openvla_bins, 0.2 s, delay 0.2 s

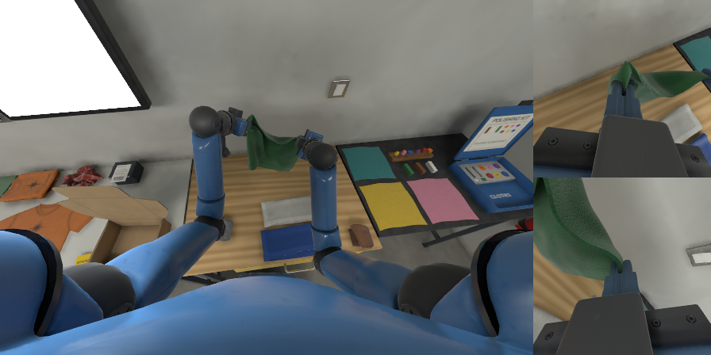R 140 -149 699, -7 -41 91, 34 -87 -36, 3. L -72 -190 641, 36 -24 90, 88 41 -24, 4. Base. Head 0 56. Camera 1662, 0 -56 -83

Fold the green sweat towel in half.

120 125 117 120 141 108 1 116 135 132 119 132 139 3 128 128 128 128 128
